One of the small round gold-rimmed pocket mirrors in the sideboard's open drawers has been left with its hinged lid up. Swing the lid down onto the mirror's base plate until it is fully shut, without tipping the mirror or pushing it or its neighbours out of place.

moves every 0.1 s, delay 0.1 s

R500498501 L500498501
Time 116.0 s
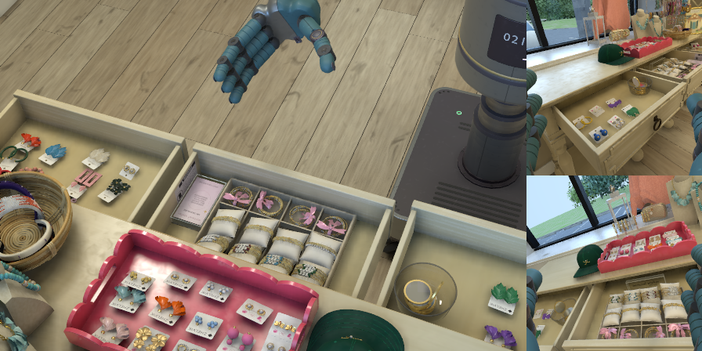C551 R491766546483508402409537519202t500381732i537616735m500616735r463616735e509651659 L688779474409508458459510591202t500620732i537383734m500383734r463383734e777666543

R502499498502499500500
R506500494505498500500
R510501490509498499500 L501499501
R513501486513497499500 L501499501
R515501482516496500500
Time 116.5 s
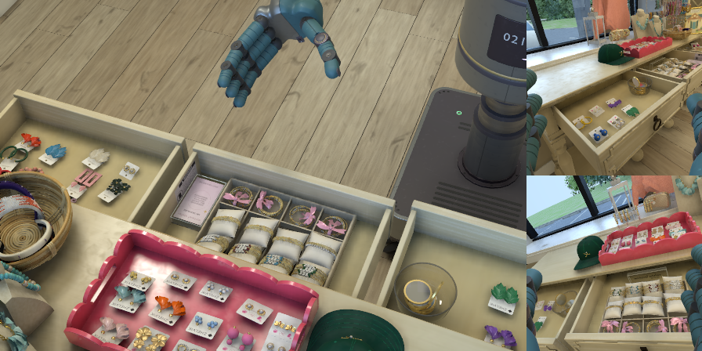C551 R494768541487520403409535520202t500381732i537616735m500616735r463616735e515644656 L688779474409508458459510591202t500620732i537383734m500383734r463383734e777666543

R517502479517495500500
R518503477518495500500
R517503476518494501500
R518502475518494501500
R519503473518494502500
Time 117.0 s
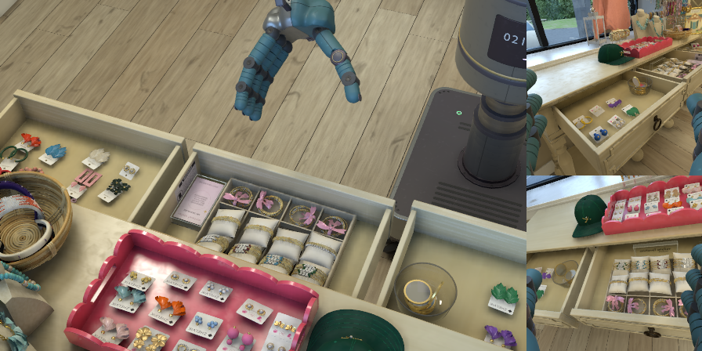C551 R504772528496548413407529520202t500381732i537616735m500616735r463616735e527630650 L688779474409508458459510591202t500620732i537383734m500383734r463383734e777666543

R521503469518494502500
R522505467518493503500
R519504470515494504500
R514503476511496504500
R513502481508497503500
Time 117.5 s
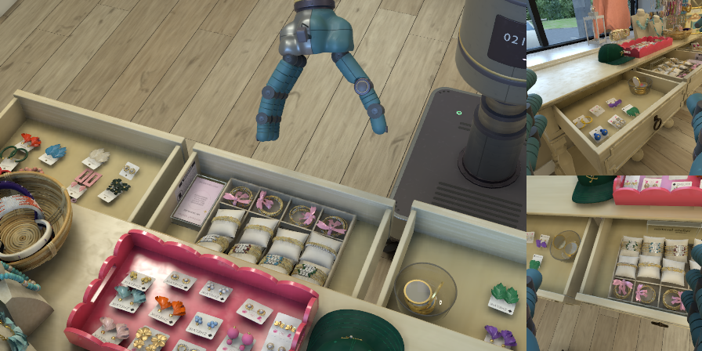C551 R514776512502571430403519517202t500381732i537616735m500616735r463616735e533626640 L688779474409508458459510591202t500620732i537383734m500383734r463383734e777666543

R512502482507497502500
R512503481506497503500
R513503480505497503500
R513504481505498503500e519498465
R513504481505498504500e522498464
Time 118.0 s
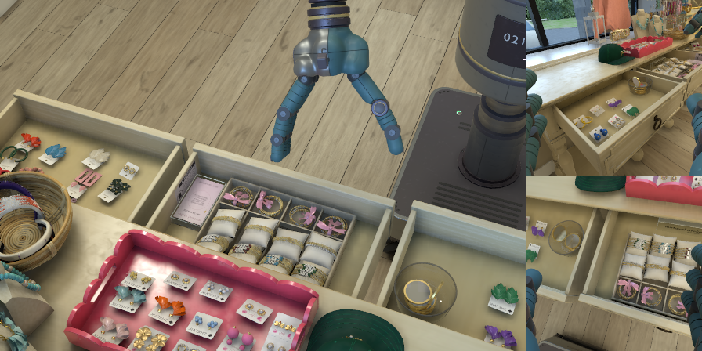C551 R520779501502579438402513513202t500381732i537616735m500616735r463616735e540625625 L688779474409508458459510591202t500620732i537383734m500383734r463383734e777666543

R513504481505498504500e525498462
R517505476505498505500e529500458
R519507471505498507500e534502454
R523510466505498509500e541505449
R526511463504498510500
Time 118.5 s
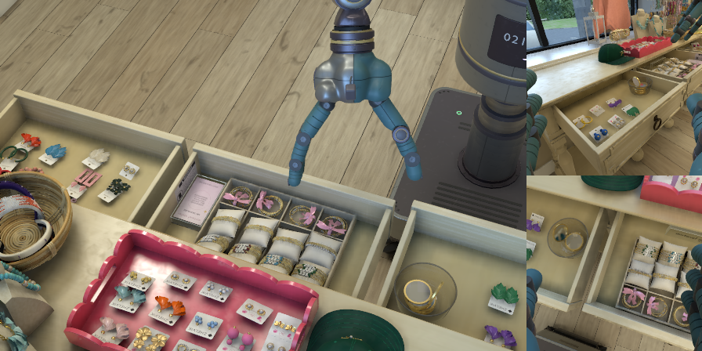C551 R529783487497584446400503509202t500381732i537616735m500616735r463616735e555625604 L688779474409508458459510591202t500620732i537383734m500383734r463383734e777666543

R528512461502499511500
R529514460500501511500
R529517461499502512500
R528520461498502512500
R525521462496503512500
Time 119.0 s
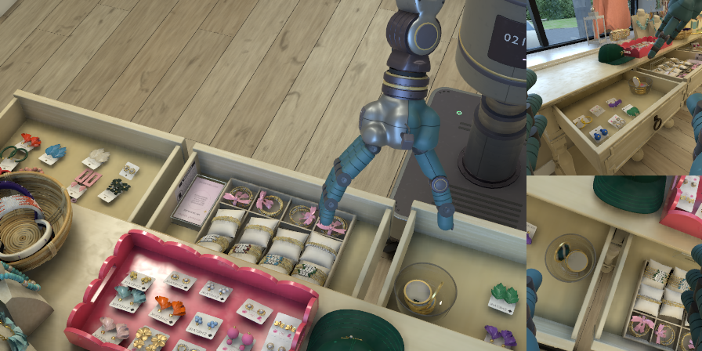C551 R543791464481583447402483509202t500381732i537616735m500616735r463616735e582633578 L688779474409508458459510591202t500620732i537383734m500383734r463383734e777666543

R520524465495503510500
R513525470496503508500
R506523477497502505500
R501519484
R497513492
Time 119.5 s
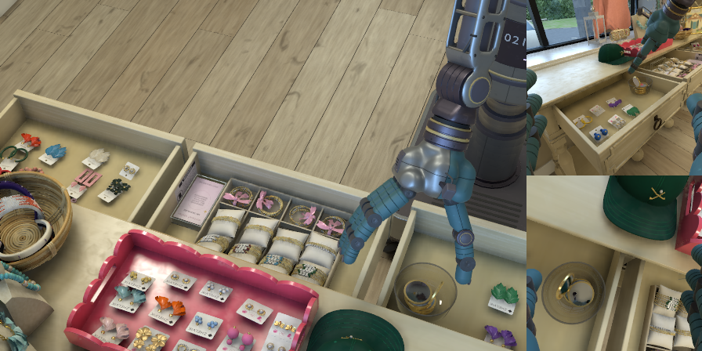C551 R549803448469577445405472514202t500381732i537616735m500616735r463616735e597648563 L688779474409508458459510591202t500620732i537383734m500383734r463383734e777665543

R496508497
R497503500499500500500
hold
hold
R499499502
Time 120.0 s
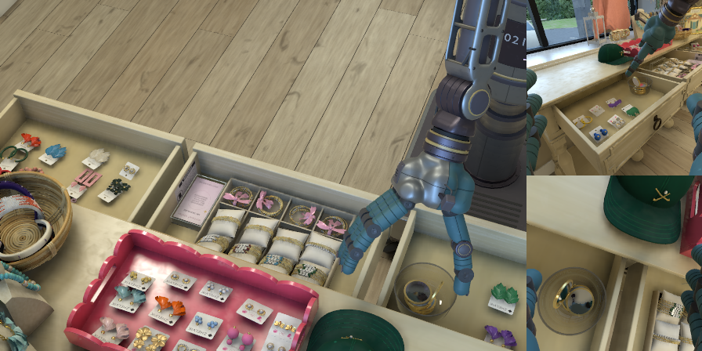C551 R548805446469577444405472514202t500381732i537616735m500616735r463616735e595651561 L688779474409508458459510591202t500620732i537383734m500383734r463383734e777666543

R499499502
hold
R499498503
R499497503
R499497503
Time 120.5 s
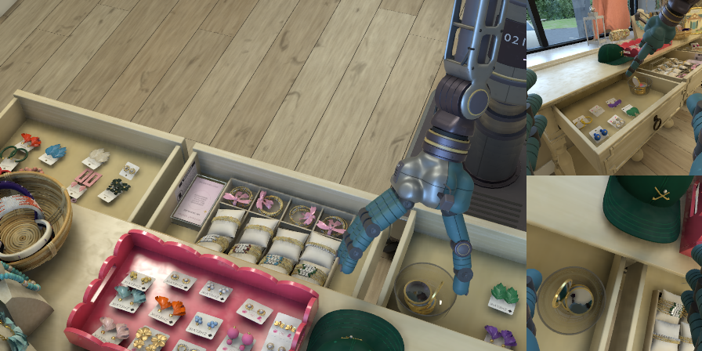C551 R548805447469577444405472514202t500381732i537616735m500616735r463616735e594650562 L688779474409508459459510591202t500620732i537383734m500383734r463383734e777666543

hold
hold
R498499502
R492499506
R485500510
R483501512
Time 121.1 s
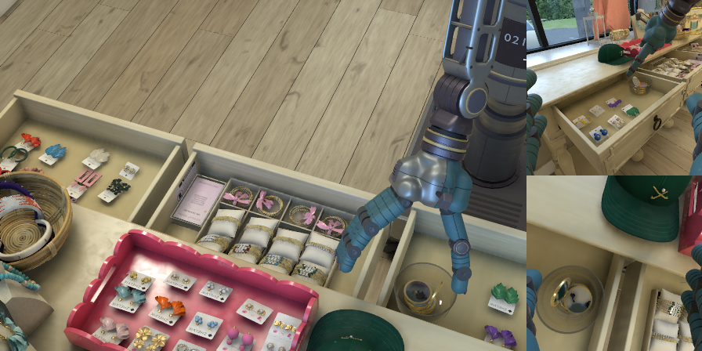C551 R546805448468577444405471514202t500381732i537616735m500616735r463616735e590650563 L688779474409508459459510591202t500620732i537383734m500383734r463383734e777666543

R485502511
R490503507
R493503505
R495504505
R496505504
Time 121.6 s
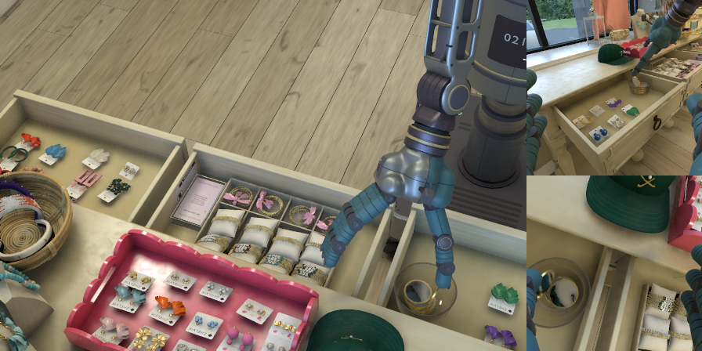C551 R540808452469577444405472514202t500381732i537616735m500616735r463616735e582650565 L688779474409508458459510591202t500620732i537383734m500383734r463383734e777666543

R497504503
R499502502
R498500503
R496500504
R494499505
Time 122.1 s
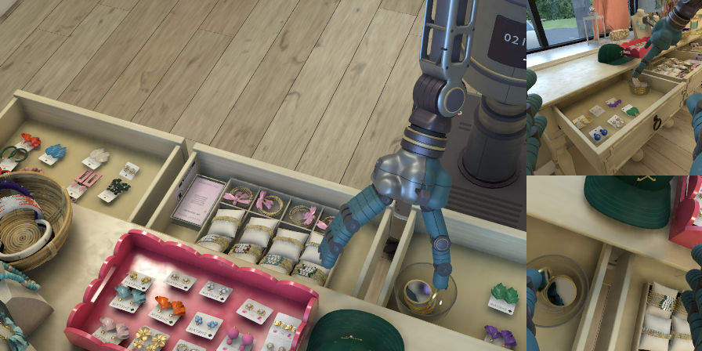C551 R539810452469577444405472514202t500380732i537616735m500616735r463616735e579651565 L688779474409508459459510591202t500620732i537383734m500383734r463383734e777666543

R493499505
R492499506
R492499507
R491500507
R490500507
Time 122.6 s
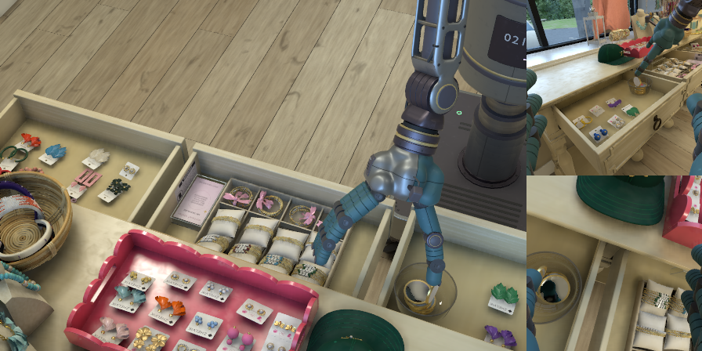C551 R536810455469577444405472514202t500380732i537616735m500616735r463616735e575651567 L688779474409508459459510591202t500620732i537383734m500383734r463383734e777666543

R490501508
R490502508
R489504508
R490506507
R491510506
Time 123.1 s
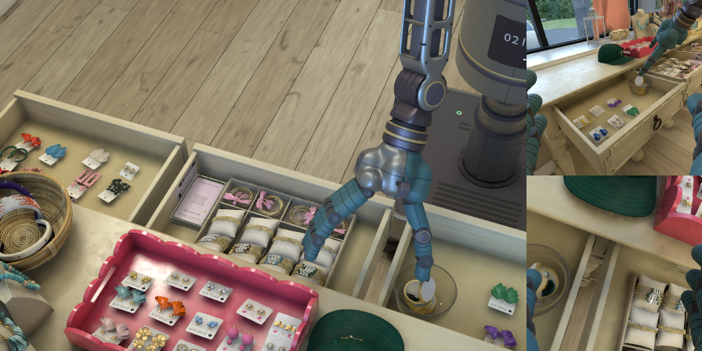C551 R531811458469577444405472514202t500380732i537616735m500616735r463616735e569652569 L688779474409508459459510591202t500620732i537383734m500383734r463383734e777666543

R493514506
R497514503499500500500
R500512501
R501509501
R502506500
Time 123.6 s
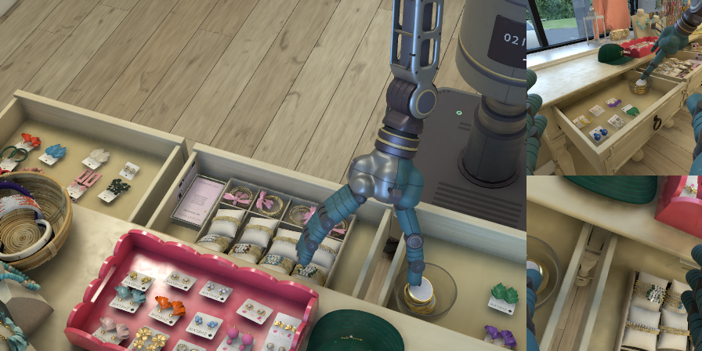C551 R529819460469577444405472514202t500380732i537616735m500616735r463616735e564658567 L688779474409508458459510591202t500620732i537383734m500383734r463383734e777666543

R501502500
R500501501
hold
R499500501
R499500501
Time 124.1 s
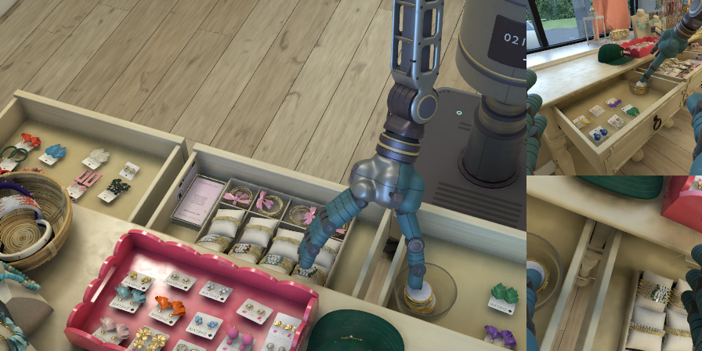C551 R529821459469576443405472514202t500380732i537616735m500616735r463616735e563659567 L688779474409508459459510591202t500620732i537383734m500383734r463383734e777666543

R500501501
hold
R500500502
hold
hold
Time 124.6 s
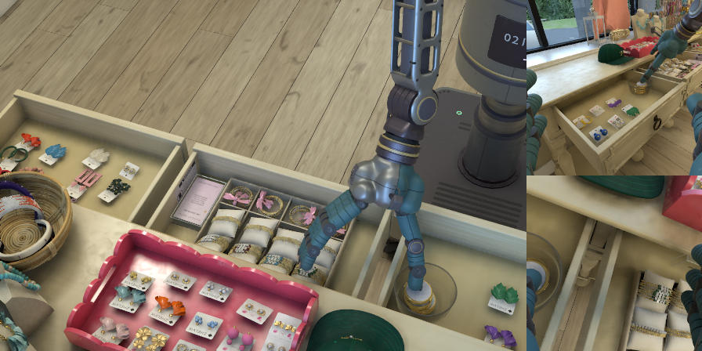C551 R529822459469576443405472514202t500380732i537616735m500616735r463616735e563660567 L688779474409508459459510591202t500620732i537383734m500383734r463383734e777666543

hold
R499499501
R499500501
hold
R499498501
hold
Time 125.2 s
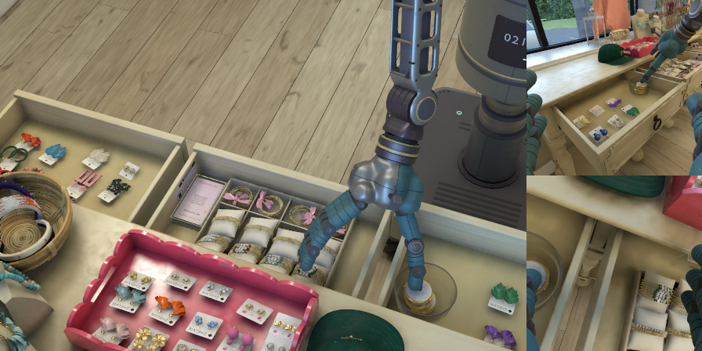C551 R529822459470577443405473514202t500380732i537616735m500616735r463616735e563660567 L688779474409508459459510591202t500620732i537383734m500383734r463383734e777666543

R500498501
hold
hold
hold
R499494502501500501500
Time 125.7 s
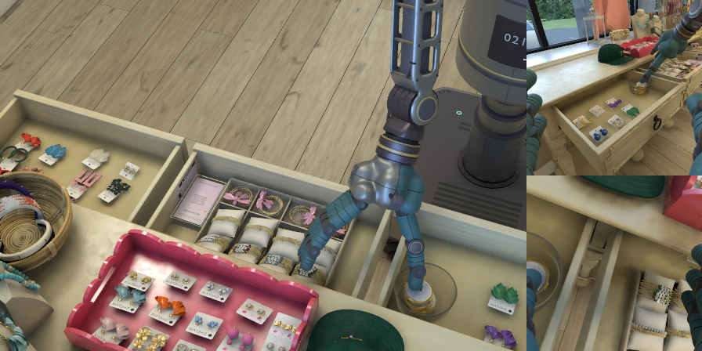C551 R529822459469576443405472514202t500380732i537616735m500616735r463616735e563660566 L688779474409508459459510591202t500620732i537383734m500383734r463383734e777666543

R500489502
R501481502
R502476505
R504470511
R509467518
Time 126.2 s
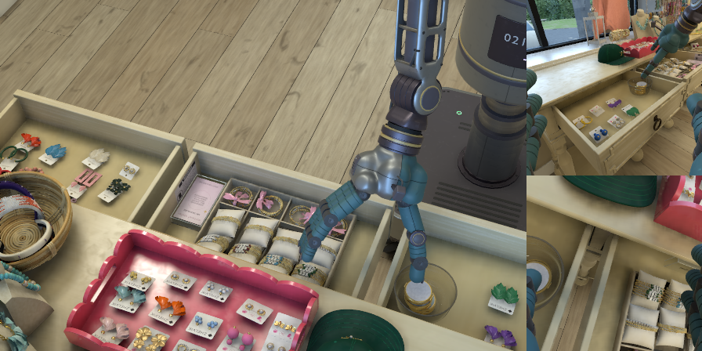C551 R531812461469577444405471514202t500380732i537616735m500616735r463616735e567651570 L688779474409507459459510591202t500620732i537383734m500383734r463383734e777666543

R512466524
R514470527
R513476527
R512482524
R510487520
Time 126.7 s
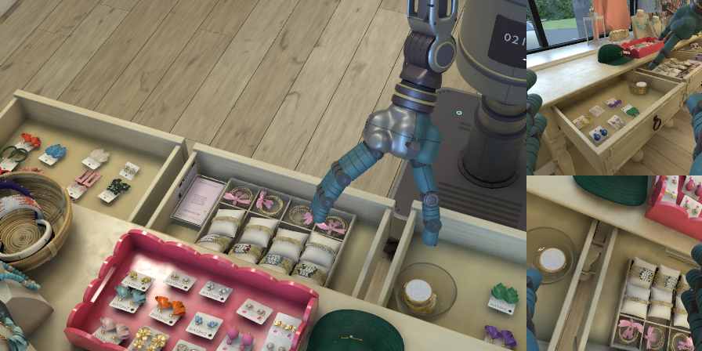C551 R538798474468576443405471514202t500380732i537616735m500616735r463616735e570636581 L688779474409507459459510591202t500620732i537383734m500383734r463383734e777666543

R507491515
R503495508
hold
hold
hold
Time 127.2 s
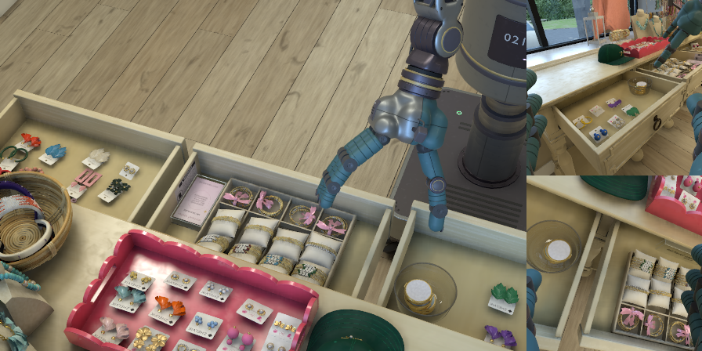C551 R540796478469577444405471514202t500380732i537616735m500616735r463616735e572633583 L688779474409508459459510591202t500620732i537383734m500383734r463383734e777666543

hold
hold
hold
hold
hold
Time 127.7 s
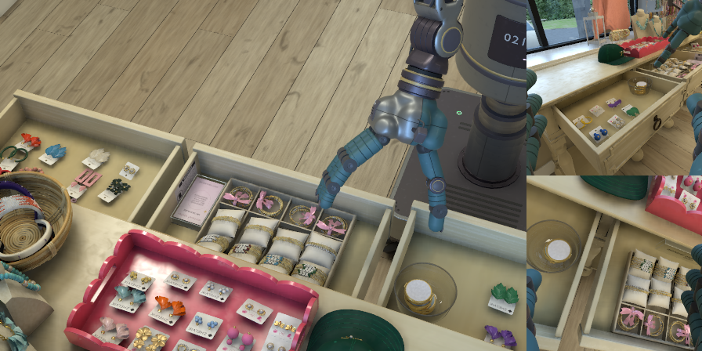C551 R540796478468577444405471514202t500380732i537616735m500616735r463616735e572633583 L688779474409508459459510591202t500620732i537383734m500383734r463383734e777666543

hold
hold
hold
hold
hold
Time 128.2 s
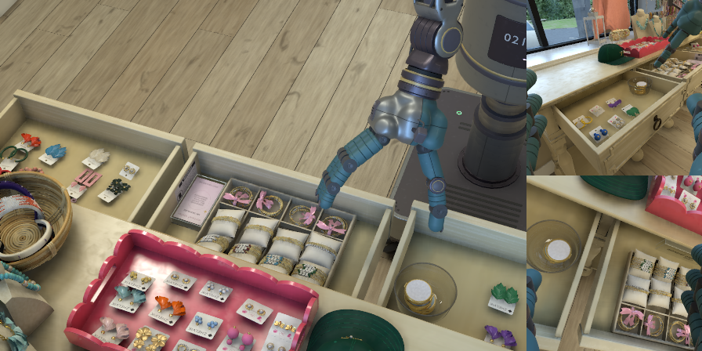C551 R540796478468577444405471514202t500380732i537616735m500616735r463616735e572633583 L688779474409508459459510591202t500620732i537383734m500383734r463383734e777666543

done
